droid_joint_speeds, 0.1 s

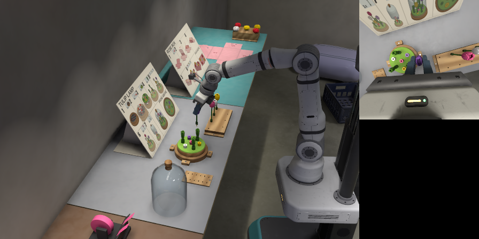R joints 15 6 108 -5 47 14, 549 -145 175, 31 -15 -94, -43 -90 0, 18. Torso joints 332. Camera 546 1463 1209, 4 -83 -56, -100 -4 -1

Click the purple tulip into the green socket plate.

[-0.36, 0.21, -0.19, -0.16, 0.02, 0.44, 0.85, 0.000]
